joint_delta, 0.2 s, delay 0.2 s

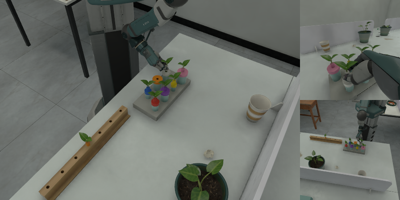R joints -36 96 133 -104 60, 267 199 120, 8 71 -70, 99 -12 -1, 3, tips 15 34 124, 16 58 126, 6 45 67. Torso joints 858. Base. Camera 1124 -114 938, -62 17 -76, 26 97 0

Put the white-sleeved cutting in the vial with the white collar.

R500524469507500497t501507498i501494498m500500500 B500500500
